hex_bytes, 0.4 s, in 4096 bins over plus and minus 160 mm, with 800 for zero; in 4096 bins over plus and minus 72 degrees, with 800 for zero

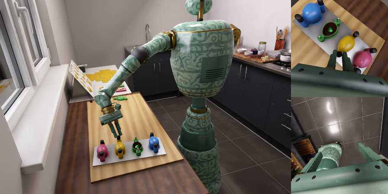R 503 591 1859, 0 100 0, 96 0 27, 110. L -183 603 902, 32 86 -39, -77 -1 -64, 17. Base. Camera 695, -3 40 91, 100 6 0

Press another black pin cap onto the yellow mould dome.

8008008008008008000007AC80288E800800800EE1800800800
